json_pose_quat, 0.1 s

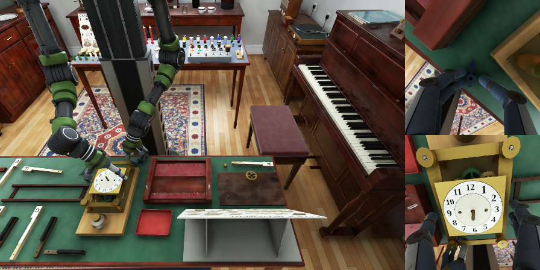R 486 8 916, 0 0 -100, -1 -100 0, 126, tips 0 -75 146, 12 74 146, -12 74 146. L 318 83 818, -3 3 -100, 65 -76 -4, 23, tips 0 20 145, 12 -20 146, -12 -20 147. Base. Camera 980 401 1655, -71 0 -71, 1 100 -1
{"right": {"position": [0.486, 0.008, 0.916], "rotation": [0.000, -1.000, 0.006, 0.000], "gripper": 0.126, "thumb": [0.000, -0.075, 0.146], "index": [0.012, 0.074, 0.146], "middle": [-0.012, 0.074, 0.146]}, "left": {"position": [0.318, 0.083, 0.818], "rotation": [0.020, -0.938, -0.345, 0.007], "gripper": 0.023, "thumb": [0.000, 0.020, 0.145], "index": [0.012, -0.020, 0.146], "middle": [-0.012, -0.020, 0.147]}, "base": [0.000, 0.000, 0.000]}

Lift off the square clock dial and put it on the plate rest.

{"right": {"position": [0.486, 0.008, 0.903], "rotation": [0.000, -1.000, 0.006, -0.001], "thumb": [0.000, -0.075, 0.145]}, "left": {"position": [0.318, 0.082, 0.817], "rotation": [0.021, -0.938, -0.345, 0.008], "gripper": 0.025, "thumb": [0.000, 0.022, 0.146]}}
